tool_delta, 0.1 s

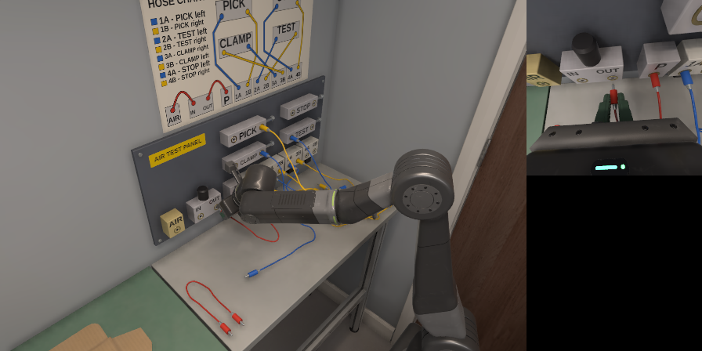R -106 681 793, -44 79 44, 71 0 71, 13. Base. Camera 804, 0 57 82, 100 0 0

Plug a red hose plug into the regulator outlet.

R502499501500500500488 B500500500
